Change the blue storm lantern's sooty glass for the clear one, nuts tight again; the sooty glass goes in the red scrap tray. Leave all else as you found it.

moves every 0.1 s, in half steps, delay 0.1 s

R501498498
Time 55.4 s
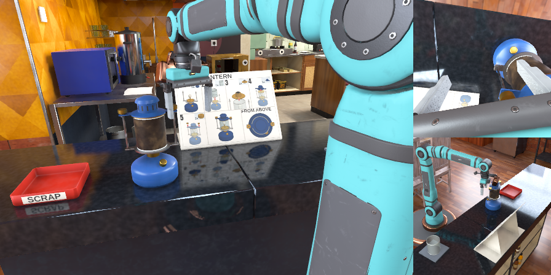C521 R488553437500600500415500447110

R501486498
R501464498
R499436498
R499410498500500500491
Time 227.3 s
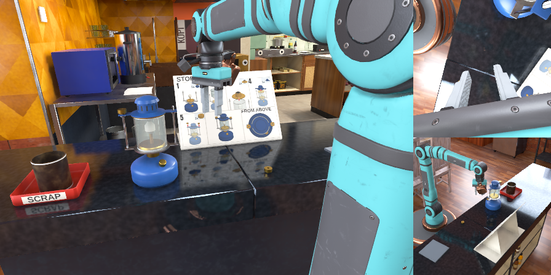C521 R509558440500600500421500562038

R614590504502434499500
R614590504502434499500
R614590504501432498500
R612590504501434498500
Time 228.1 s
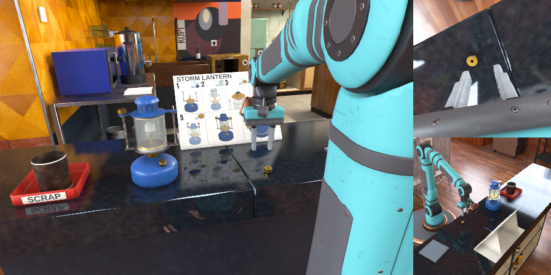C521 R545587442499600500400499493038

R516512499499490498500
hold
hold
hold
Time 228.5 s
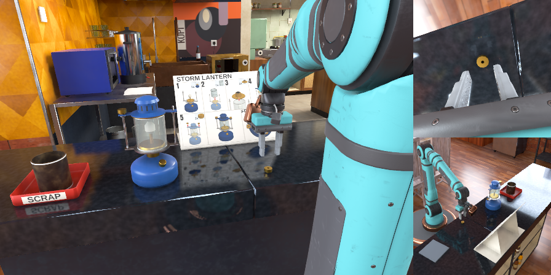C521 R548589442500600500401500487038

hold
hold
hold
R497496497
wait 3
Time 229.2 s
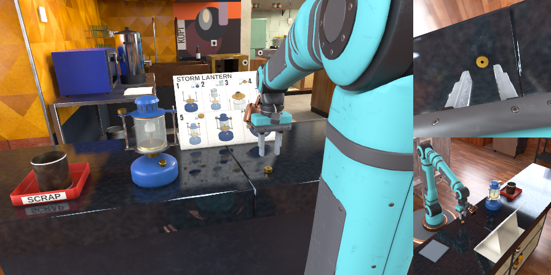C521 R548589442500600500401500487038

hold
R501516498
R501536498
R501556498
R499564498
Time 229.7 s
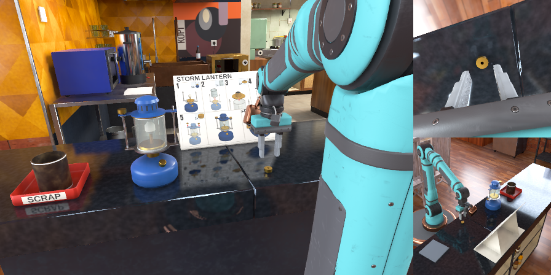C521 R548593442500600500401500487038

R499556498
R499542496
R499522498
R499510498
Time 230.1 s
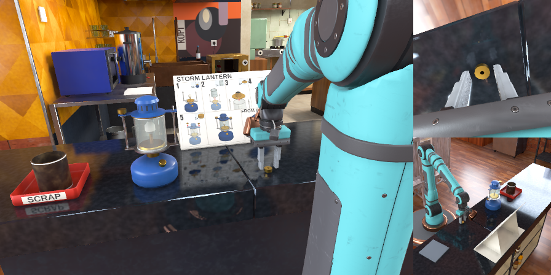C521 R548602442500600499401500487038

hold
R499498498500500500462
hold
hold
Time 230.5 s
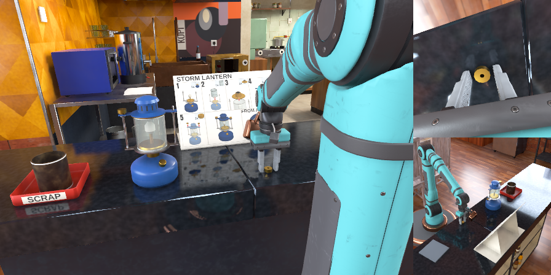C521 R548603442500600500401500487023

hold
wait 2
R499478498502496499500
R497454497502486499500
R487422498502456499500
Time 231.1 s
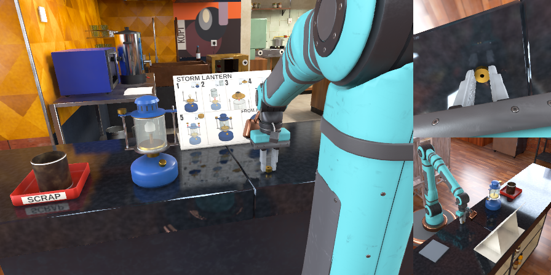C521 R548601442500600500401500484023

R470402496500424500500
R451390498500398500500
R436392496498386501500
R426398497498382501500
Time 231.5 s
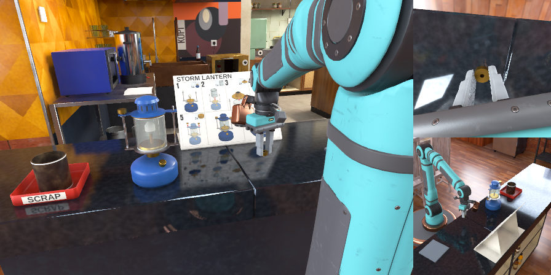C521 R541584442501600500422501438023

R420402497499382502500
R415408496499382502500
R412412497501382502500
R409418496500380500500
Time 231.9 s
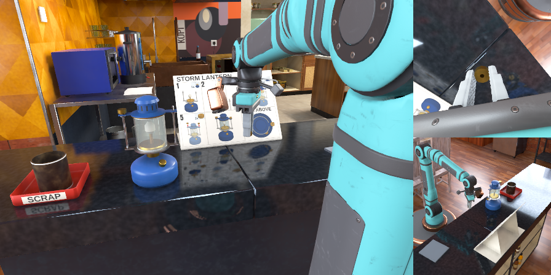C521 R527568442500600500480500402023

R405420497500380500500
R403424496498380501500
R401426496498380501500
R399432497498380501500
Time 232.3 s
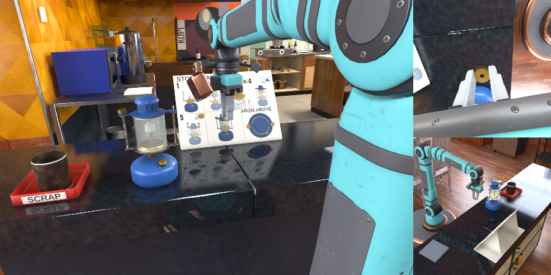C521 R511555441500600500548500412023

R397434497500380500500
R395438498501382502500
R394440496501382502500
R394446496498384501500
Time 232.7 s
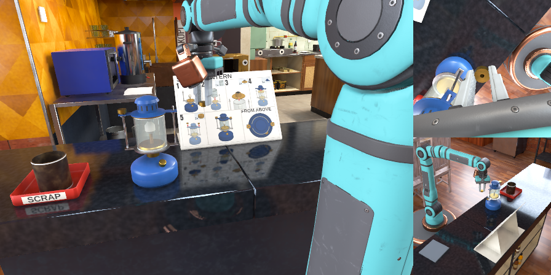C521 R491544441500600500596500472023

R399452497498388501500
R413462497500408500500
R436472496501430502500
R463484496501460502500
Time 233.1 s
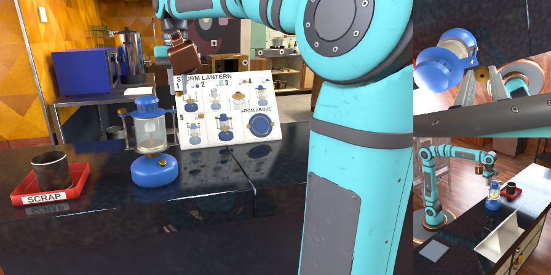C521 R478538441500600500598500520023

hold
hold
hold
hold
hold
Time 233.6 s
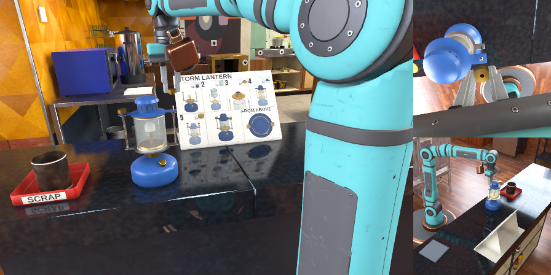C521 R476537441500600500596500528023

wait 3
R499516504
R498532507
R498544507
R499540504
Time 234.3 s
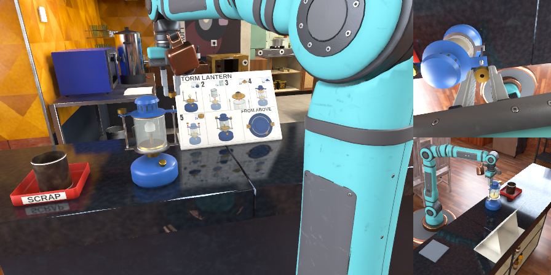C521 R476543442500600500596500528023

R500532500
R500526500
R501522498
R501520498
